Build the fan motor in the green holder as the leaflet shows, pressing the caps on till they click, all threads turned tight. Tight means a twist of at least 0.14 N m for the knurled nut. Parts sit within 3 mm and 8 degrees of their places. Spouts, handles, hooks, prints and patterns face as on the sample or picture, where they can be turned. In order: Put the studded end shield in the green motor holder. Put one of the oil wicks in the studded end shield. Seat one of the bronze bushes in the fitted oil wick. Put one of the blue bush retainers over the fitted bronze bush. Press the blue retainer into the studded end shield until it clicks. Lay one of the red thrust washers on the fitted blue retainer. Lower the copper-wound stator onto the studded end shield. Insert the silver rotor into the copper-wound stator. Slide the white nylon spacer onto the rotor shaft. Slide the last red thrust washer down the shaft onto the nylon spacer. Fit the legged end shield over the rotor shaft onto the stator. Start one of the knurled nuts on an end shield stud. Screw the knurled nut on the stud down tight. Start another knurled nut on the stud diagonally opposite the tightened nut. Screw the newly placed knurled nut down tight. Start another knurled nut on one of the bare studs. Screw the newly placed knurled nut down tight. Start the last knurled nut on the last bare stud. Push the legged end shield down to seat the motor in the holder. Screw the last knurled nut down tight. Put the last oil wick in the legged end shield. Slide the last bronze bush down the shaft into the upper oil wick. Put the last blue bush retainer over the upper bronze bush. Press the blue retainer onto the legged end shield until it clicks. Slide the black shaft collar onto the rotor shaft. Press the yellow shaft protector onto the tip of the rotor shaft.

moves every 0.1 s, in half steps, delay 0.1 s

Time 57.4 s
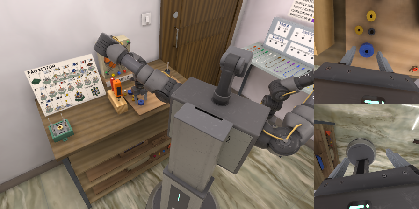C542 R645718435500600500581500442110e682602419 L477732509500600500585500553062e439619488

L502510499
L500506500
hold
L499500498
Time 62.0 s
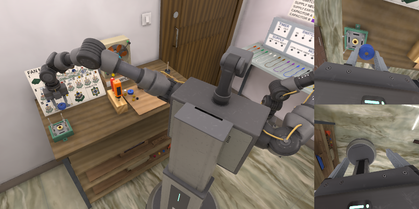C542 R645718435500600500581500442110e682602419 L370698455500600500584499554043e434605441

L468584453
L478592468
L488586484
L493572495
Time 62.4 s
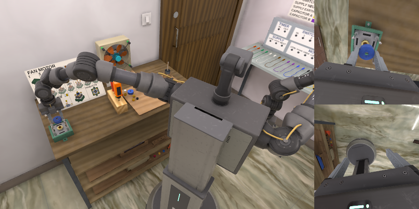C542 R645718435500600500581500442110e682602419 L364717445501600500584499553043e427622437

L498552496
L499536498
L500520500
L500510500
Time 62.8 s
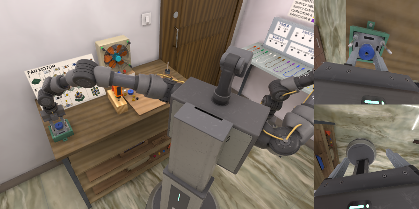C542 R645718435500600500581500442110e682602419 L363726445500600500584500554043e425628437

L500504500
hold
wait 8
L502502499
L502504499
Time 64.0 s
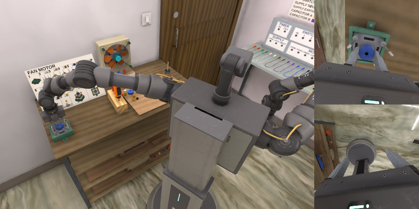C542 R645718435500600500581500442110e682602419 L363726445500600500584500554043e425628437

L500504500
L500504500
L500504500
L500504500
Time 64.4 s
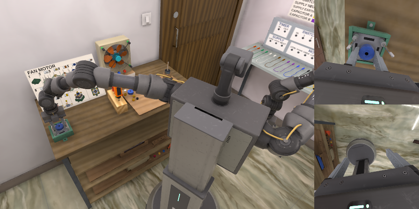C542 R645718435500600500581500442110e682602419 L363727445500600500584500554043e425629437

L500504500
L500506500
hold
L500502500
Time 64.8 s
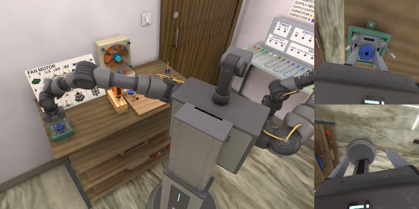C542 R645718435500600500581500442110e682602419 L363728445500600500584500554043e424630437

hold
hold
L502500499500500500510
L502500499500500500507
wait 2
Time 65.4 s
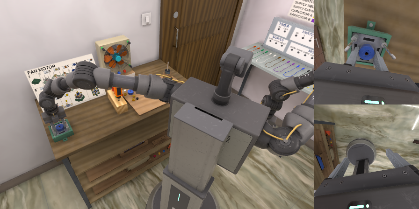C542 R645718435500600500581500442110e682602419 L364729445500600500584500554050e424630437

L500496500
L500488500
L500480500
L500478500
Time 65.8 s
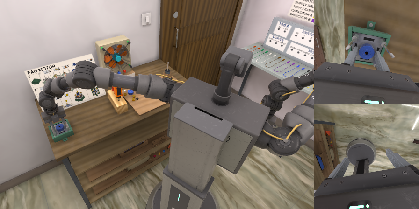C542 R645718435500600500581500442110e682602419 L363726445500600500584500554050e425628437

L500482500
hold
hold
L500500500500500500476
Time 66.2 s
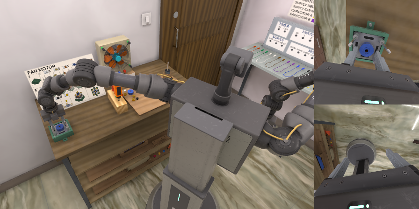C542 R645718435500600500581500442110e682602419 L363724445500600500584500554050e425627437

hold
hold
hold
hold
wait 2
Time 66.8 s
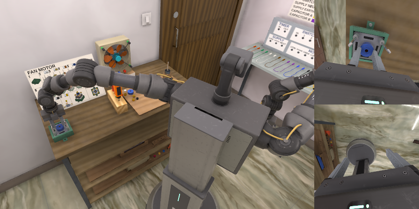C542 R645718435500600500581500442110e682602419 L364724445500600500584500554026e425627437

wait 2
L500504500
L500508500
L500510500
L500510500
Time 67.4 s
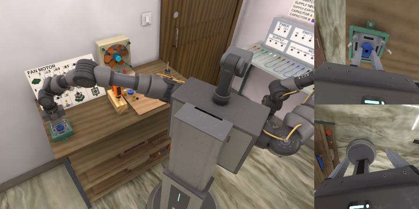C542 R645718435500600500581500442110e682602419 L363725445500600500584500554026e425628437

L502512499
L502518499
L500524500
L500530500
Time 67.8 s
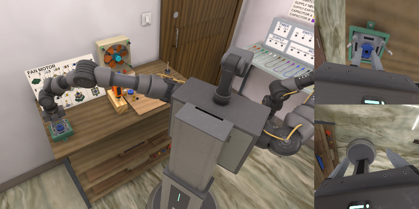C542 R645718435500600500581500442110e682602419 L364726445499600500584500554026e425628437

hold
hold
hold
L500514500
L500500500
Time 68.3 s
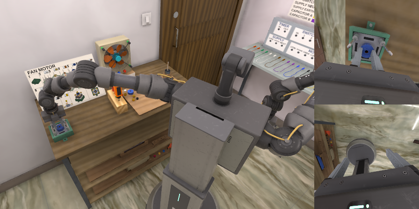C542 R646719435500600500581501441110e682602419 L363726445499600501584500554026e425629437

L500490500
L502474499
L505448502
L509426505
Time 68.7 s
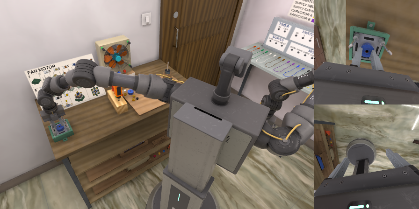C542 R645718435500600500581500442110e682602419 L363723445500600500584500554026e426624437

L517418516e522442500
L527418529e527436500
L542426546
L554438561500500500510
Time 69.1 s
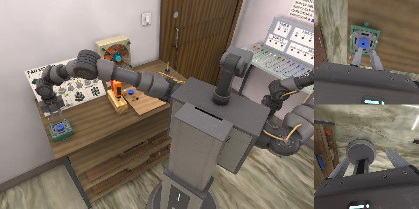C542 R645718435500600500581500442110e682602419 L368706449500600500584500554026e432611437

L562452574
L569466582
L569478587
L567486588
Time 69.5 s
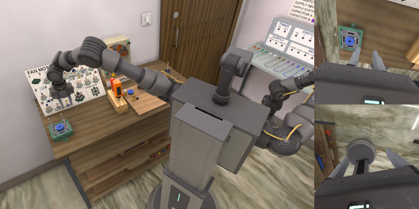C542 R645718435500600500581500442110e682602419 L379697463499600500584501554036e437601439

L566486590
L566484590501500497500
L564482591
L563480589
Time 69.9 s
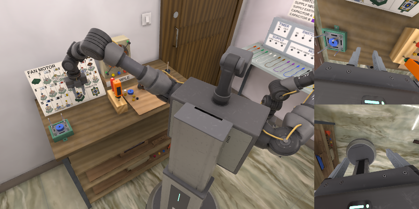C542 R645718435500600500581500442110e682602419 L393694481500600500584501553036e441596445

L565476589
L568472585e514486533
L574468580
L580468573
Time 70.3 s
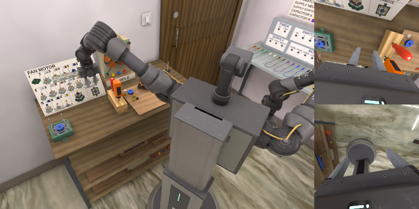C542 R645718435500600500581500442110e682602419 L407689500500600500584500554036e444592453

L586470563
L595476554
L601488544e500502504
L603498535e475526499
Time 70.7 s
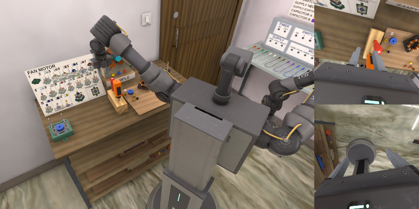C542 R645718435500600500581500442110e682602419 L427682515500600500585501553036e449588458

L607508528e461544503
L607518524e472536520
L609526518
L610530516
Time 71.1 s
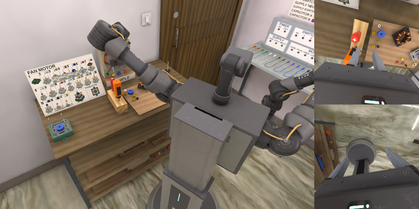C542 R645718435500600500581500442110e682602419 L449685520499600500585500553036e444595462

L609536514
L605542511
L603546510
L601548511
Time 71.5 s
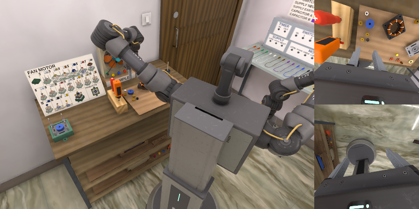C542 R645718435500600500581500442110e682602419 L469691523499600500585501553036e444598471

L603550510
L602552509
L599554508
L597558508
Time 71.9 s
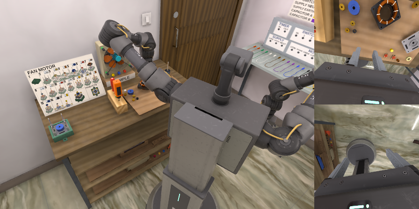C542 R645718435500600500581500442110e682602419 L490702525499600500585501553036e448604489

L596560509e568522596
L593560508e586514590
L588556508e592510580
L579554508e589512570
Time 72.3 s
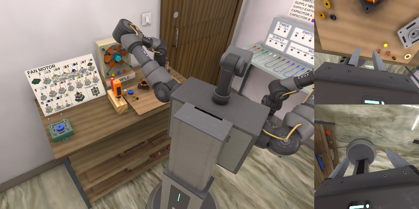C542 R645718435500600500581500442110e682602419 L509714526499600500585501553036e463609509

L563546507
L549538505
L533526504
L519518502
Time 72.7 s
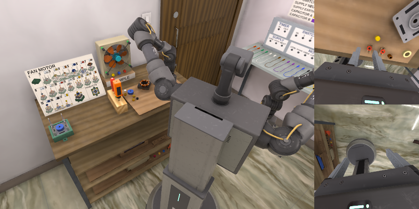C542 R645718435500600500581500442110e682602419 L523724528499600500585501553036e480611521

L507508501
hold
hold
L500500500
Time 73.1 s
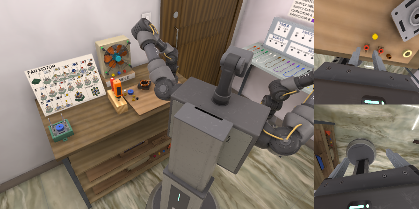C542 R645718435500600500581500442110e682602419 L526726528500600500585500553036e483613523

hold
hold
hold
L500510500
L497520499
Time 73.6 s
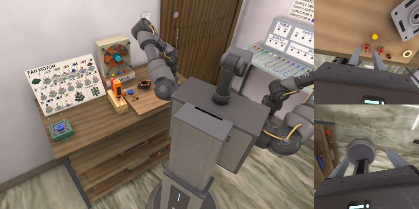C542 R645718435500600500581500442110e682602419 L526726528500600500585500553036e483613523

L497528499
L498528501
L500522500
L500516500
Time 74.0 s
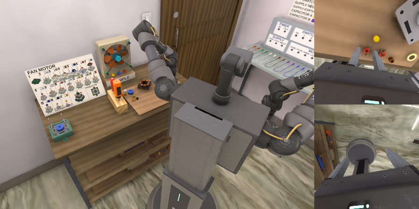C542 R645718435500600500581500442110e682602419 L526732528500600500585500553036e484617526

hold
hold
hold
L500500500500500500474
hold
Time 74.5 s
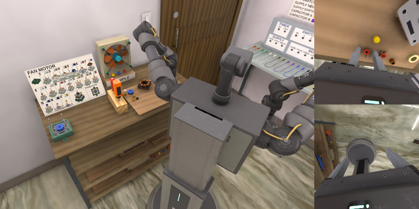C542 R645718435500600500581500442110e682602419 L526733528500600500585500553036e485618526

hold
hold
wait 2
L502500499500500500492
hold
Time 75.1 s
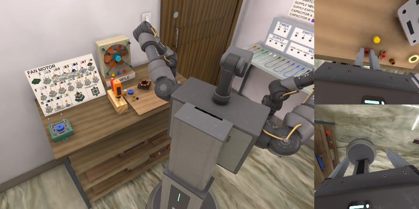C542 R645718435500600500581500442110e682602419 L526734528500600500585500553017e485618526

hold
hold
L495490498
L488478497
L472462493
